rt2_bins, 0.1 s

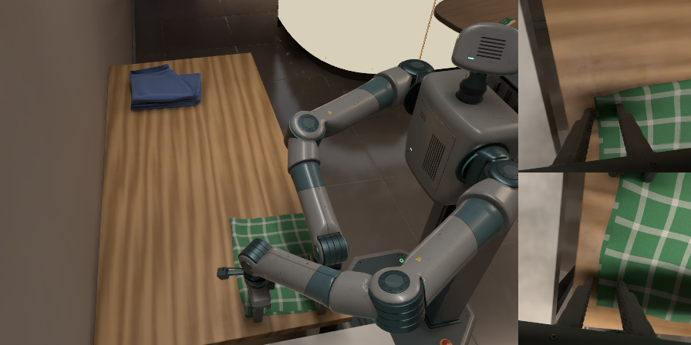R 492 236 813, 0 -5 -100, -1 -100 5, 40. L 669 222 813, 0 -5 -100, -1 -100 5, 40. Base. Camera 809 887 1972, -16 -71 -68, -98 21 0

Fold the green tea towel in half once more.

0 128 128 127 128 128 128 175 128 128 127 128 128 128 176 128 128 128
